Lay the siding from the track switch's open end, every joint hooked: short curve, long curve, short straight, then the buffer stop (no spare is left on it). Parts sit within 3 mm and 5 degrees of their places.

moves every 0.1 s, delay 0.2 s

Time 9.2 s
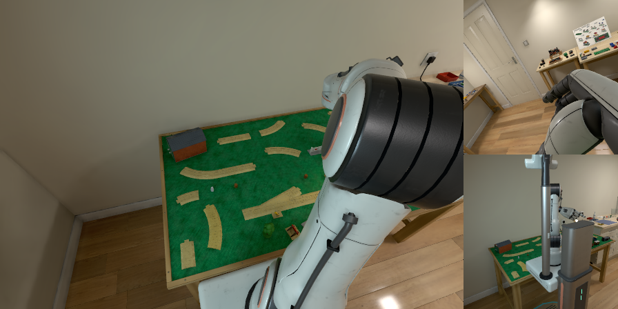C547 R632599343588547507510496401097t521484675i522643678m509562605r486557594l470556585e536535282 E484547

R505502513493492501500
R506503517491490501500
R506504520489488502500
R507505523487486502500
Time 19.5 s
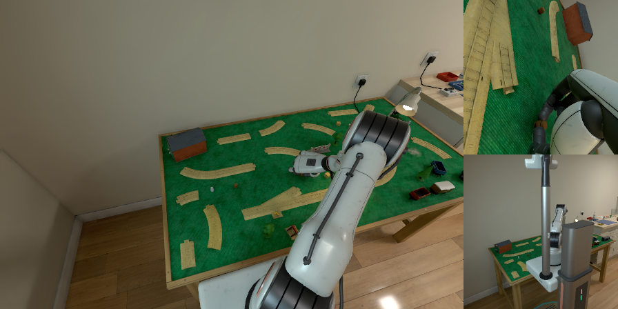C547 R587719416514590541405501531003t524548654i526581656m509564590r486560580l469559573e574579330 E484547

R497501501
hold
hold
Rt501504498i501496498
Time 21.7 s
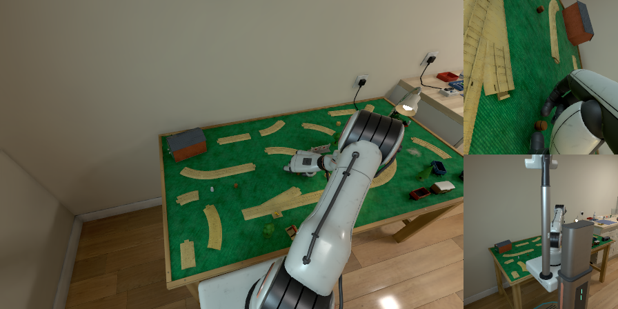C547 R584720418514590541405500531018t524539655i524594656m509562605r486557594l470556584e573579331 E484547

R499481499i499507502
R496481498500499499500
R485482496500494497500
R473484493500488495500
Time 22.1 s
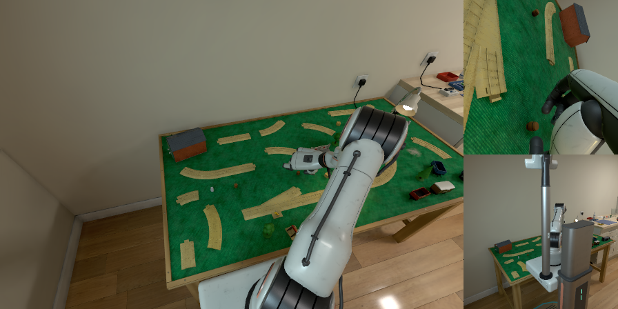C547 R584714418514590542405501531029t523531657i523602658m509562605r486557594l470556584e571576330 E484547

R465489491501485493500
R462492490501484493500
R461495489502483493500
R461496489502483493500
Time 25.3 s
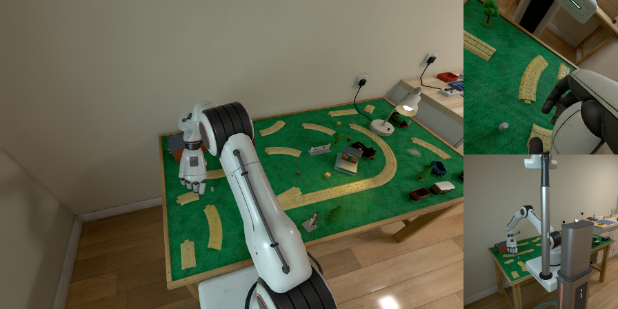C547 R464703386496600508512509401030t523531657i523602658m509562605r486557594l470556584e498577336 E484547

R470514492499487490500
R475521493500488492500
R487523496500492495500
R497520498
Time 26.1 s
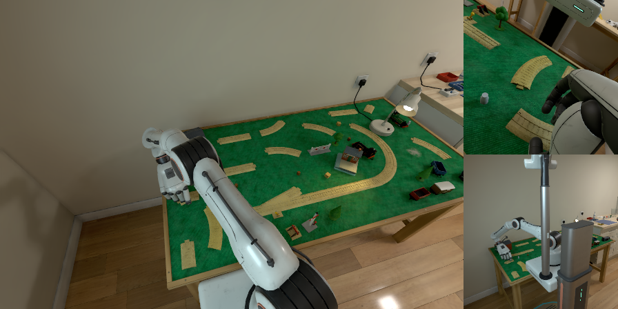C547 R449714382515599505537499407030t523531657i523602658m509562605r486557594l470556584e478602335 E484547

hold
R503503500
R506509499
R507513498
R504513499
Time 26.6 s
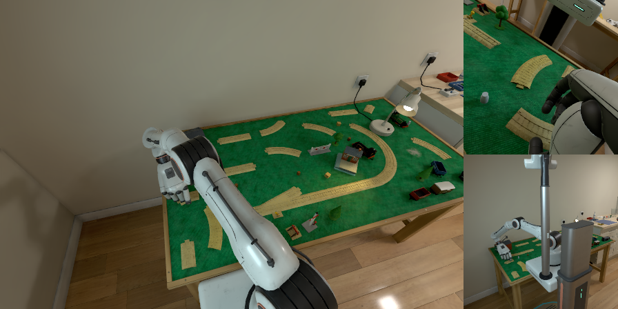C547 R449715382514599505536500407030t523531657i523602658m509562605r486557594l470556584e478602336 E484547

R502511499
R501509499
R501506499
hold
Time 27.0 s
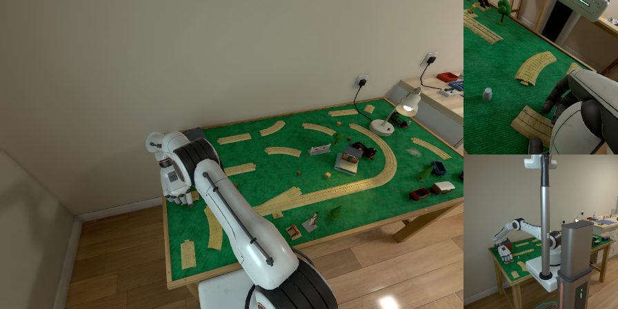C547 R451721382514599505536500407030t523531657i523602658m509562605r486557594l470556584e478605336 E484547

R501505499i499500501
hold
Rt499499502
R501505499t501505499i501494499
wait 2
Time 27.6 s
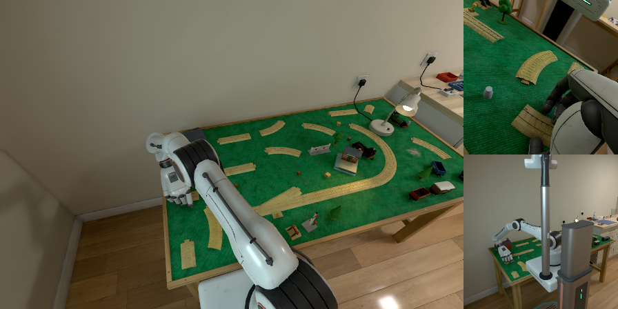C547 R451721382514599505537500407030t523531656i523603658m509562605r486557594l470556584e478605337 E484547

Rt500501500i500499500
Rt499502501i500496499m500500499r500500499
Rt500506500i501493498m500500496r500500496l500500497
Rt500509499i501491497m500500495l501500496
Rm500500495r500500496
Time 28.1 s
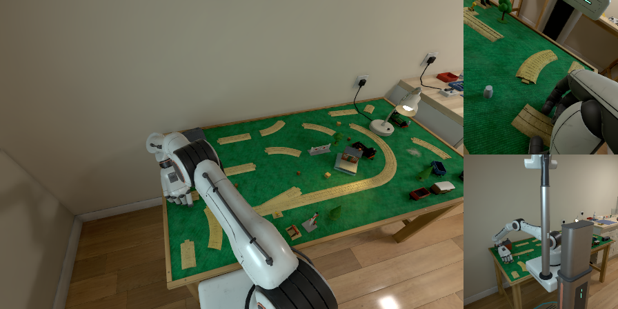C547 R451721382514599506537500407027t523532655i524599656m509562604r486557593l470556584e478605337 E484547

Rt501510497i502489497m500500496r500500496l501501496
Rm500500496r500500496
Rm500500496r500501496l500501497
Rm500500496r500501496l500501497
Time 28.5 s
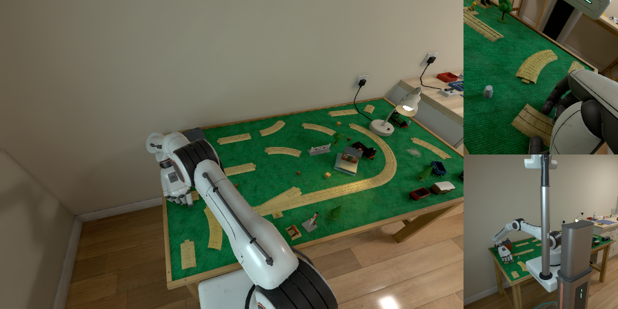C547 R451721382514599506537501407027t524532655i524599656m509562598r486557588l470556579e478605337 E484547

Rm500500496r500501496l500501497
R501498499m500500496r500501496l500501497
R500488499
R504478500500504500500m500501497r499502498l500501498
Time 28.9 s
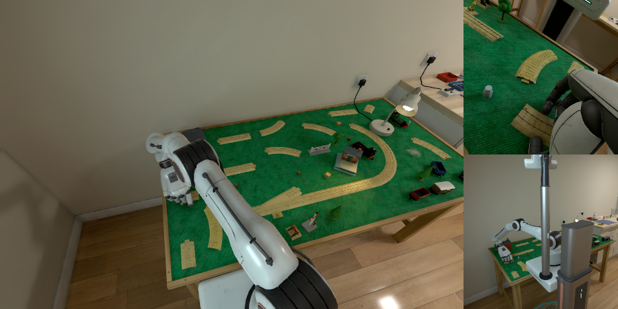C547 R451721382514599506536500407027t524532655i524598656m509562593r486558583l470558575e478605337 E484547

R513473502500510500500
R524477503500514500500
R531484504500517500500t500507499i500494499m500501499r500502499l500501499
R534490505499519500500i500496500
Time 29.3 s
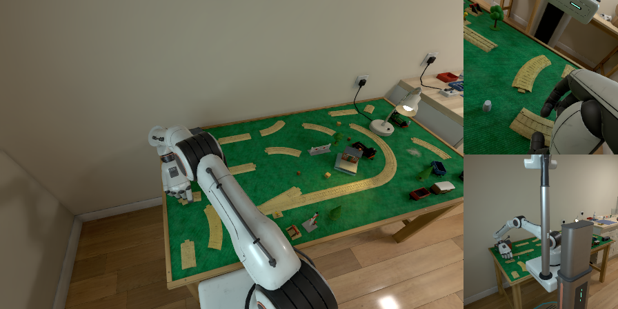C547 R454713383514599505527501404015t524541652i525589654m509563589r486559580l469559573e481599337 E484547

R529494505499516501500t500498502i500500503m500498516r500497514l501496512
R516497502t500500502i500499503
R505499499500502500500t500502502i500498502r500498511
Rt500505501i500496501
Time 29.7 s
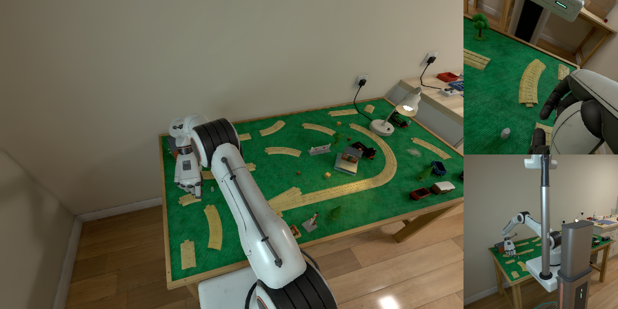C547 R466709385514599501504500400009t524543653i525586655m509561598r486557587l469556579e491591340 E484547

R501499499500500500500t500506500i500495500
Rt500495500i499508500
Rt499487501i498515499
Rt498483503i497519502
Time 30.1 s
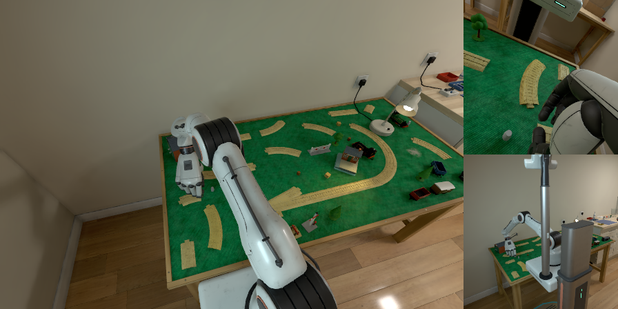C547 R467709385514599501503500400002t524548654i525582657m509561605r486557594l470555585e492590340 E484547

hold
hold
Ri500501500
hold
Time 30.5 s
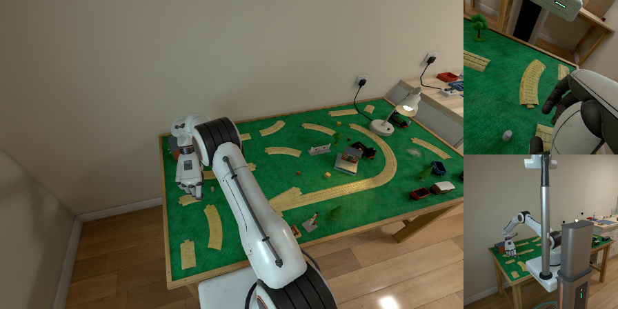C547 R467709385514599501503500400029t523531657i523602659m509561605r486557594l470555585e492590340 E484547

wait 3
R502499500
hold
hold
R501500499
hold
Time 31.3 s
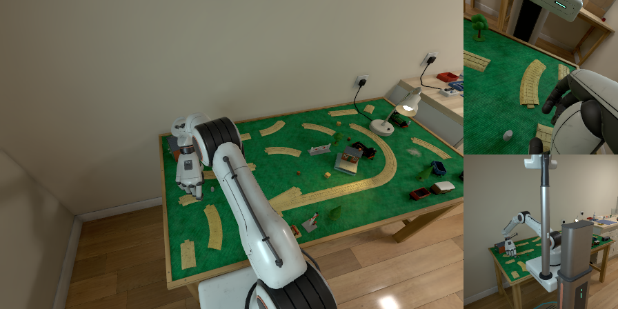C547 R467709385514599501503500400030t522531657i523602658m509561605r486557594l470555585e492590340 E484547

hold
R497499498500497500500
R491500496500493500500
R484501494500489500500
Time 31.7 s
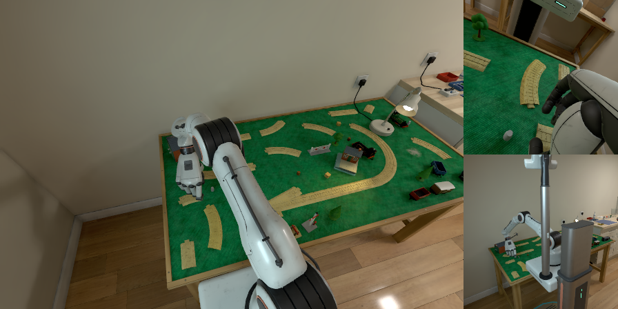C547 R467709385514599501504500400030t522531657i523602658m509561605r486557594l470555585e492590340 E484547

R480502493500486499500
R479502493500485499500
R481504493500487500500
R487507495501491500500
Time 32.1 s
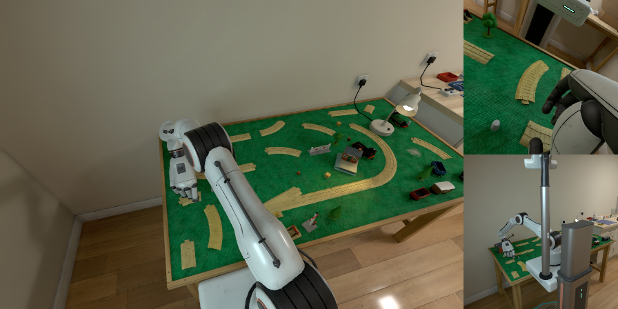C547 R459710382515599503521500402030t522531657i523602658m509561605r486557594l470555585e486593338 E484547

R493510497501495500500
R498507499
hold
hold
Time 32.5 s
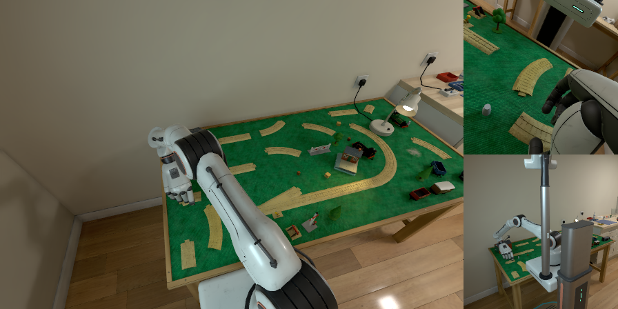C547 R454714381515599505533500406030t522531657i523602658m509561605r486557594l470555585e481597336 E484547

hold
R500506499
R500512498500499501500
R500514498
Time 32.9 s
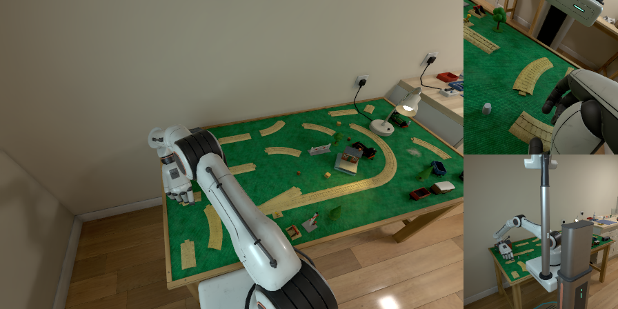C547 R454714381514599505533500406030t522531657i523602658m509561605r486557594l470555585e481597336 E484547

R500511499
R501510500
R501508500
R501505499
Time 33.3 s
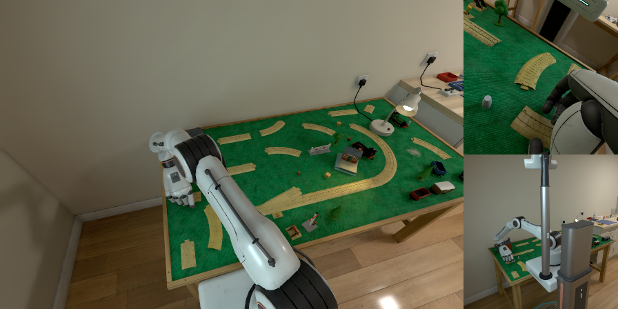C547 R454720381514599505534500406030t522531657i523602658m509561605r486557594l470555585e480601336 E484547

hold
R501504499499500500500
Rt500499501
Ri499500501
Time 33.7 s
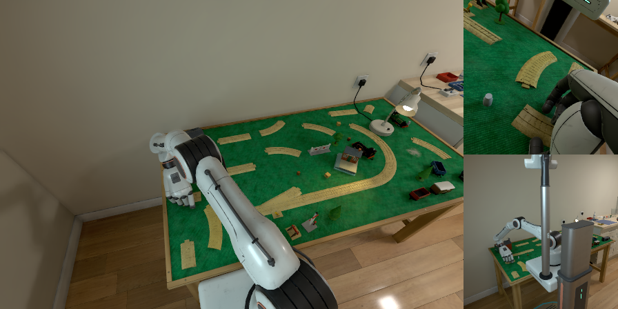C547 R453721381513599505534501406030t523531656i523603658m509561605r486557594l470555585e480602337 E484547

Rt501502499i500496499
Rt501504499i501494499
hold
hold
Rt500499501i500499500
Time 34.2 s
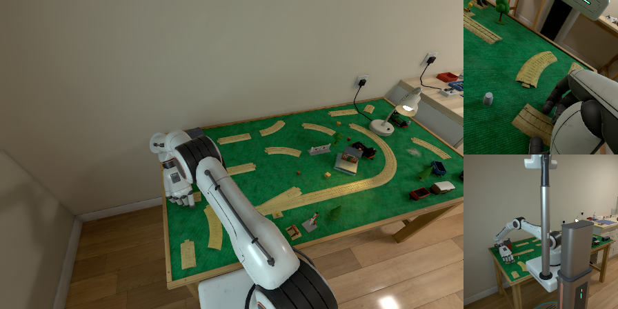C547 R453721381513599505534500406027t523532655i523599657m509561605r486557594l470555585e480602337 E484547

Rt500503500i501496498m500500499r500500498l500501499
Rt500507499i501492497m500500495r500500496l501501496
Rt500509499i501491497r500500496
R502502498m500500495r500500496l501501496
Rt501510497i502489497m500500495r500500496l501501496
Rr500500496
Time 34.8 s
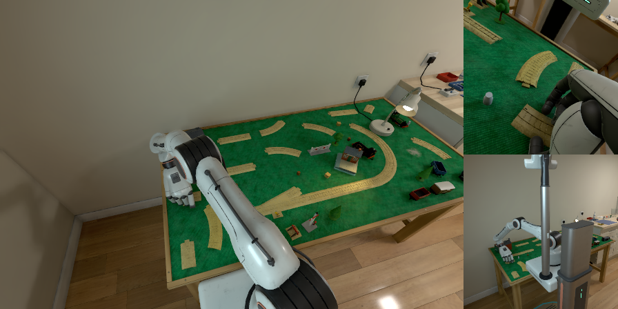C547 R453721381513599505534500406027t523532655i524598656m509561601r486557590l470556581e480602337 E484547

Rm500500496r500501496l500501497
Ri501490497m500500496r500501496l500501497
hold
R502500499m500501496r499501496l500501497
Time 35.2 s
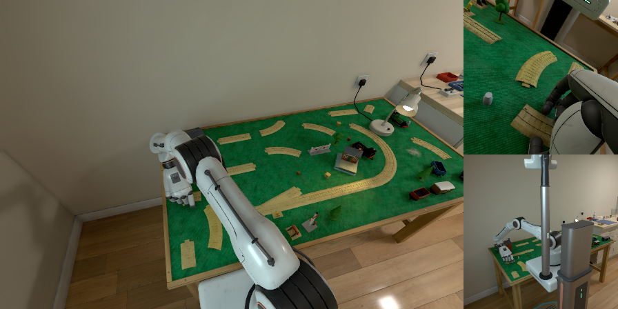C547 R453721381513599505534500406027t524532655i524598656m509562596r486557585l470557577e480602337 E484547

R503497499500500500500
R503495500
R501492500m500502498r500502499l500501499
R501490499
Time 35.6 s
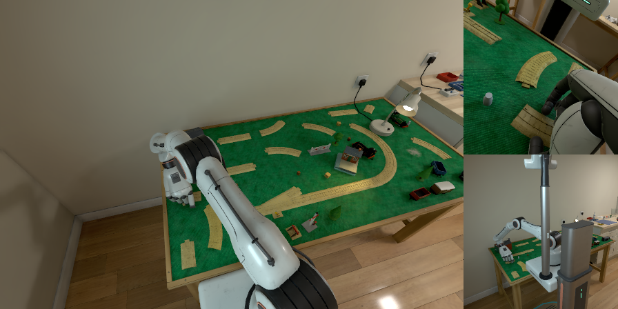C547 R454721381514599505534500406027t524532655i524598657m509562591r486558581l469559574e480602337 E484547

R502489499500502500500
R510483501500507500500r499502499
R519478503500512500500
R527480504500515500500
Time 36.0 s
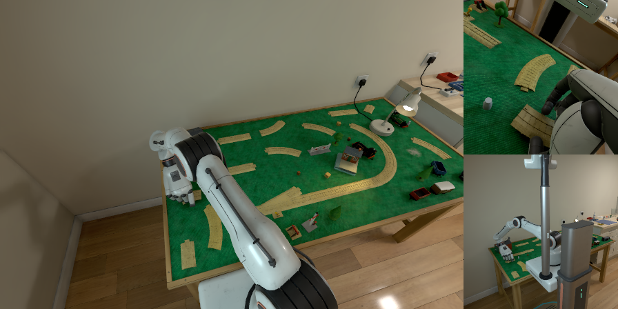C547 R454718381514599505533500406028t524532655i524598657m509564589r486560580l469560573e481599336 E484547

R531487505499518500500
R534493506499518500500
R535495505500518500500
R535497505500518500500
